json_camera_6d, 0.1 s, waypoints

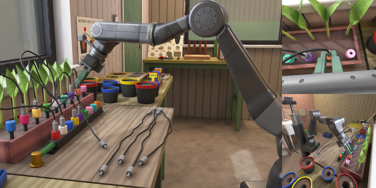R -239 -49 1079, -58 76 30, 19 -22 96, 11. Base. Camera 314, 0 -98 -22
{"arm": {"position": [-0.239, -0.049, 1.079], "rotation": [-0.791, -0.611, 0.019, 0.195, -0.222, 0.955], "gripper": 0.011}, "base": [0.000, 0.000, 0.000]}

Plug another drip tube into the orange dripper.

{"arm": {"position": [-0.240, -0.029, 1.084], "rotation": [-0.805, -0.593, 0.031, 0.195, -0.214, 0.957], "gripper": 0.000}, "base": [0.000, 0.000, 0.000]}
